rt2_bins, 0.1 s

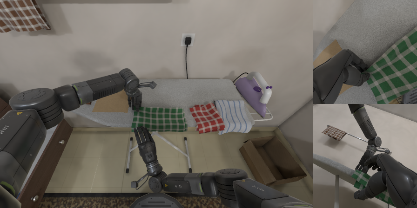R 404 91 859, 89 40 -21, 19 9 98, 81, tips 15 -1 125, 21 94 126, 4 95 125, -13 96 121, -27 93 108. L 548 101 901, -37 2 -93, -93 5 37, 0, tips 15 -39 124, 22 -53 126, 4 -54 125, -12 -47 122, -28 -51 109. Base. Head 0 49. Camera 71 1 1484, 66 0 -75, 0 -100 0

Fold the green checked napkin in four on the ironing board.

0 130 128 127 128 128 128 41 128 128 128 128 128 128 128 128 128 128 128 128 128 128 128 128 128 128 128 128 128 255 128 128 128 128 128 128 128 128 128 128 128 128 128 128 128 128 128 128 128 128
